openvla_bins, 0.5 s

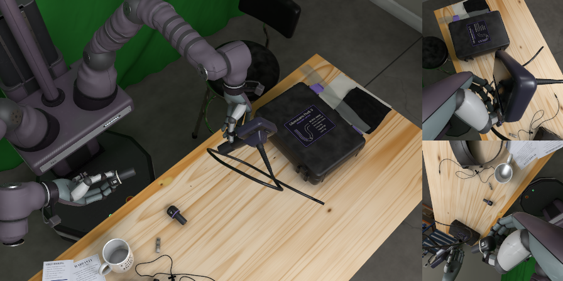R -261 94 1176, 83 -48 28, -2 49 87, 24, tips 15 30 138, 24 72 140, 6 66 139, -9 36 57, -23 36 51. L 59 -5 1304, -29 94 20, -49 3 -87, 12, tips 20 -32 137, 22 -73 143, 5 -44 133, -12 -50 134, -27 -57 121. Camera 1428, 1 -52 -86

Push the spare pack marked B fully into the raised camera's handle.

128 128 128 128 128 128 18 128 128 128 128 128 128 128 128 128 128 128 128 128 128 128 135 180 165 187 157 104 0 131 123 125 128 133 126 128 132 129 129 131 127 128 134 128
